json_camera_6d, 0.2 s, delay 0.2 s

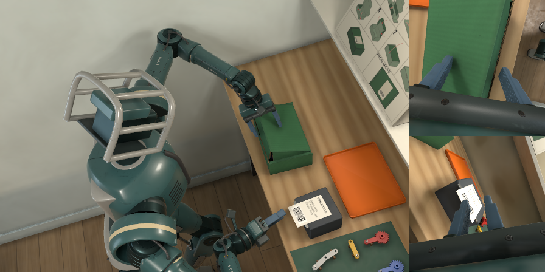R 233 244 1619, 83 -46 32, 8 -46 -88, 24. L 218 -28 1826, 44 71 56, -90 38 22, 79. Base. Camera 1591, -16 -58 -80
{"right": {"position": [0.233, 0.244, 1.619], "rotation": [-0.555, -0.759, 0.341, 0.083, -0.458, -0.885], "gripper": 0.024}, "left": {"position": [0.218, -0.028, 1.826], "rotation": [0.054, 0.596, -0.801, -0.897, 0.381, 0.223], "gripper": 0.079}, "base": [0.000, 0.000, 0.000]}

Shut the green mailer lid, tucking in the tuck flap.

{"right": {"position": [0.235, 0.266, 1.601], "rotation": [-0.607, -0.620, 0.498, 0.006, -0.630, -0.777], "gripper": 0.024}, "left": {"position": [0.210, -0.012, 1.843], "rotation": [0.080, 0.585, -0.807, -0.937, 0.320, 0.138], "gripper": 0.078}, "base": [0.000, 0.000, 0.000]}
